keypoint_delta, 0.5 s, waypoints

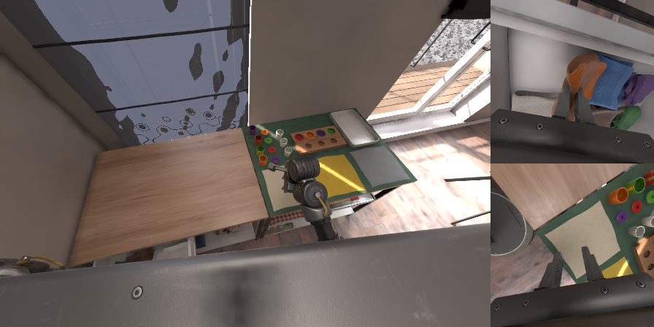R 164 655 325, -6 97 24, 9 -23 97, 33. L -367 920 -58, -15 99 -4, -96 -16 -24, 10. Base. Head -6 57. Camera 1588, 0 84 54, 100 0 0

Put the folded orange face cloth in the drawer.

R500500500 L543519509487495498477497496
